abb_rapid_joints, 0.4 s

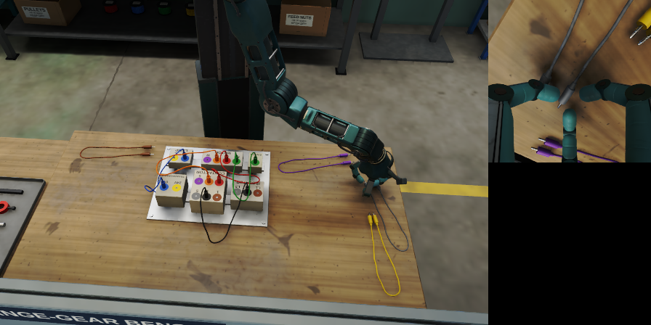R joints -53 15 70 29 -55 131, 305 373 848, 0 0 -100, 3 -100 0, 29, tips 0 -23 136, 20 11 137, -20 11 136. Torso joints 825. Base. Camera 962 -138 1866, -63 11 -77, 17 99 0
MoveAbsJ [-53.0,14.8,69.9,29.4,-55.4,130.9], vmax, fine, tool0;
g_MoveTo 28.9;
Set_thumb [0.0,-22.8,136.3];
Set_index [19.7,11.4,136.7];
Set_middle [-19.7,11.4,136.2];
Set_torso [824.7];
Set_base [0.0,0.0,0.0];

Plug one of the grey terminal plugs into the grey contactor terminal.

MoveAbsJ [-53.1,15.8,65.7,30.5,-52.6,128.9], vmax, fine, tool0;
g_MoveTo 29.5;
Set_thumb [0.0,-22.5,136.1];
Set_index [20.0,11.1,136.6];
Set_middle [-19.8,11.5,136.1];
Set_base [-0.1,0.0,0.0];
